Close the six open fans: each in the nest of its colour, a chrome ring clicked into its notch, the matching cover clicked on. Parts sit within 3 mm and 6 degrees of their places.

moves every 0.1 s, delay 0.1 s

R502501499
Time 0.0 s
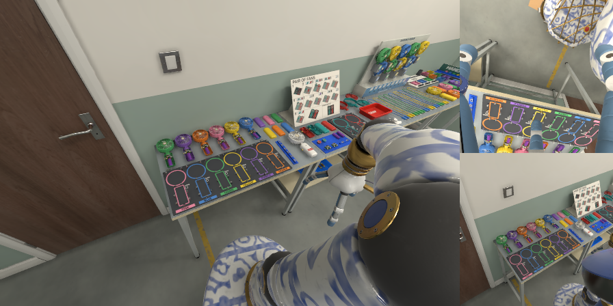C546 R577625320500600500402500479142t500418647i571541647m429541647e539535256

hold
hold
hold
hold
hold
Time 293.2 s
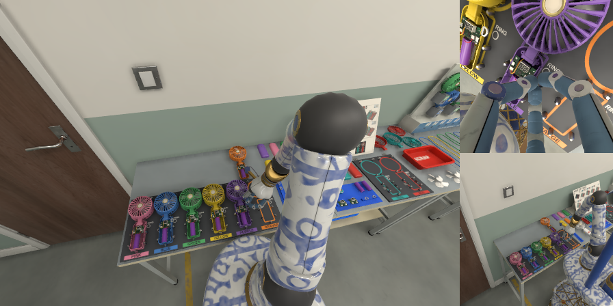C547 R518672337462592491590539519004t500493646i511505647m489504647e536543297

R496507501
R495507500500501500500
R496505499
R498504498
R499503498
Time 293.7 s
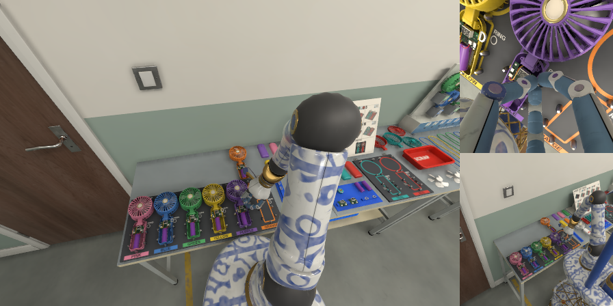C547 R516674338462592491590539519004t500493646i511505647m489504647e536544299

R500502498
R500502499
hold
hold
hold
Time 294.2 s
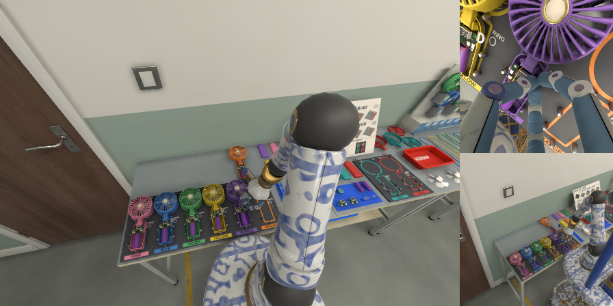C547 R515675338462592492590539519004t500493646i511505647m489504648e536545300

R500501498
hold
Rt500498500i498500498m503500498
Rt500493501i501502499m499502499
Rt500491501i503503499m497504499
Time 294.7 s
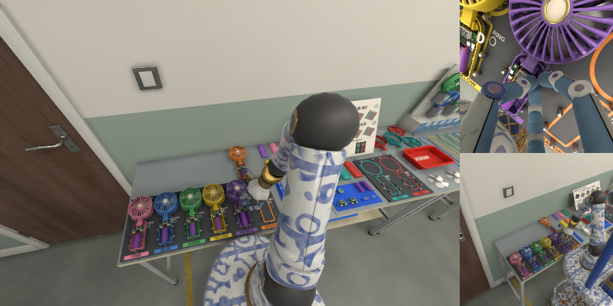C547 R515675338462592492590539519005t500493646i511505647m489504647e536545300

Rt500492501i504504500
Rm497503500
Ri502501500
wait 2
R500500499
hold
R501498498
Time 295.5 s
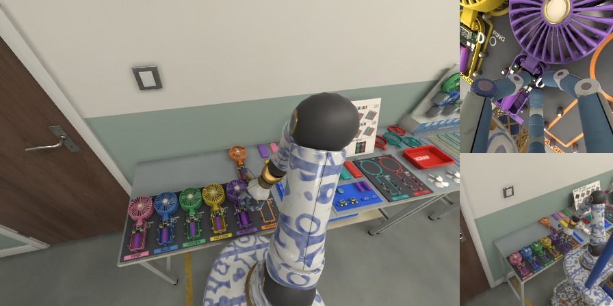C547 R515675338462592492590539519017t500483647i514508646m486508647e536545300

R501496499
R504496501
R507496503
hold
hold
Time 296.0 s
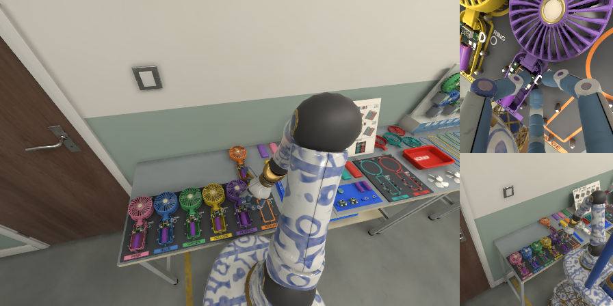C547 R517673339462592492590539519017t500483647i514508646m486508647e536544299

hold
R502500499502500493500
R503499498503499487500
R502499498503499485500
R502501499503500486500
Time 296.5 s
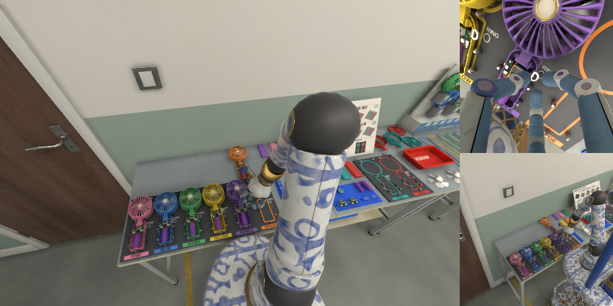C547 R518673339471595493593530520017t500483647i514508646m486508647e532543296

R502504499503500490500
R501505499502500494500
R501506499
R500506498
R500506498
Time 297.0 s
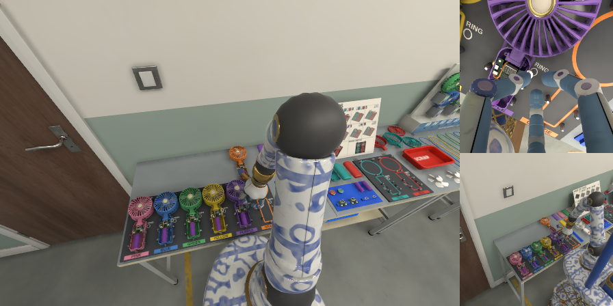C547 R519675339487599497597514521017t500483647i515508646m486508647e527542294

R501506499
R501506499
R500506499
Rt500499500
R501505499
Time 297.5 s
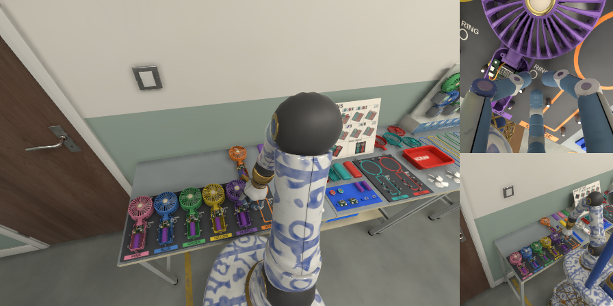C547 R519677339486599497597514521017t500485646i515508646m486508647e527543297

hold
hold
R501499499
R502493499
R501487499
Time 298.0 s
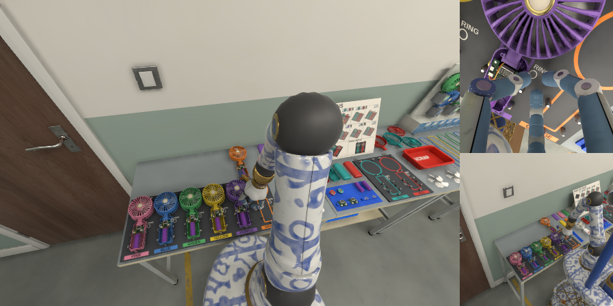C547 R519677339486599497597514521017t500483646i515508646m486508647e527543296

R500483500
R499480511500496500500
R497479523500490499500t500497500i503502500m497502500
R496485530501486499500t500491500i508505500m492504500
R495494532502483499500t500486500i512507500m488507500
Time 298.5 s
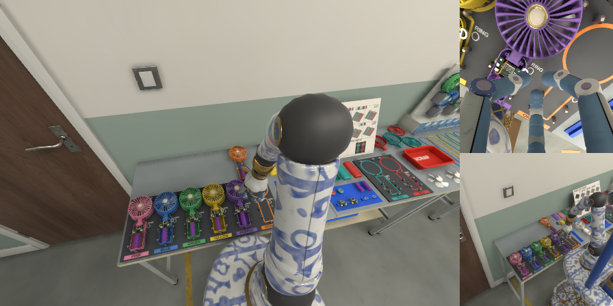C547 R519667344487599496595513528018t500483647i515508646m485509647e526541291

R495499532502482499500t500483500i515509500m485509500
R495500530502481499500t500482500i516510500m483510500
R496500528502481499500t500482500i517510500m483510500
R496501527502481499500t500482500i517510500m483510500
R496501527502481499500t500482500i517510500m483510500
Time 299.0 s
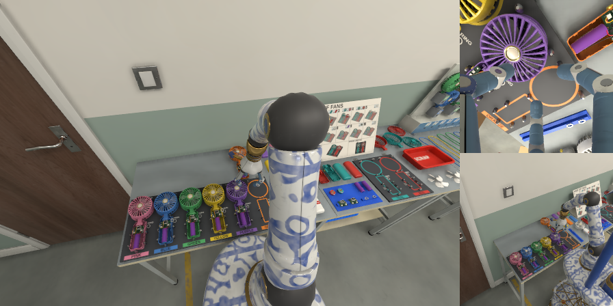C547 R516665361490599495581511558064t500459647i534520646m466520647e525545301

R496500526502482499500t500485500i514508500m486508500
R496500525502482498500
R496501525502482498500
R496501525502481499500
R496500525502481499500
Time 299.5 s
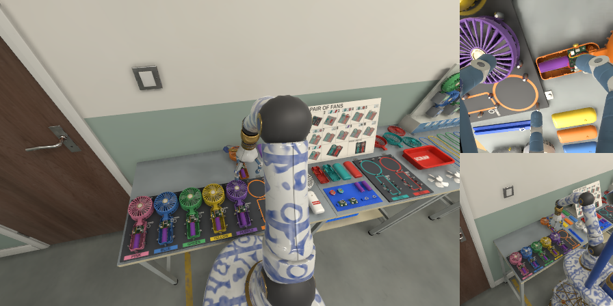C547 R513665376494600495556507583105t500439647i552530647m448530647e524552311

R496500526502482499500
R496501525502482499500
R497501526502482499500
R496500526502482499500
R495500527502481499500
